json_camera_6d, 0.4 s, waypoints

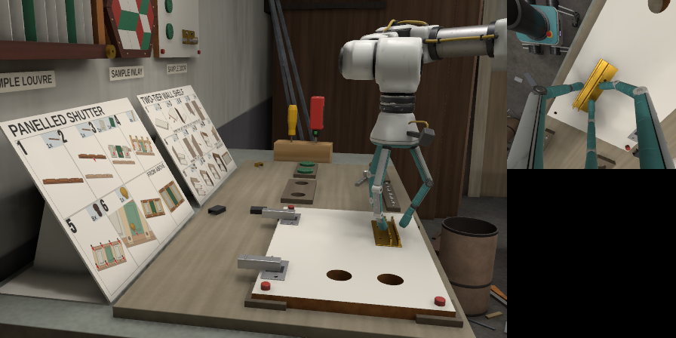R 252 96 894, 0 97 23, -99 -4 15, 36, tips 0 -25 200, 21 12 199, -22 12 200. Base. Camera 360, 1 -97 -23
{"arm": {"position": [0.252, 0.096, 0.894], "rotation": [-0.152, 0.227, -0.962, -0.988, -0.038, 0.147], "gripper": 0.036, "thumb": [0.000, -0.025, 0.200], "index": [0.021, 0.012, 0.199], "middle": [-0.022, 0.012, 0.200]}, "base": [0.000, 0.000, 0.000]}

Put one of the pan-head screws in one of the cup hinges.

{"arm": {"position": [0.251, 0.092, 0.893], "rotation": [-0.152, 0.227, -0.962, -0.988, -0.038, 0.148], "gripper": 0.033, "thumb": [0.000, -0.022, 0.200], "index": [0.019, 0.011, 0.199], "middle": [-0.019, 0.011, 0.200]}, "base": [0.000, 0.000, 0.000]}
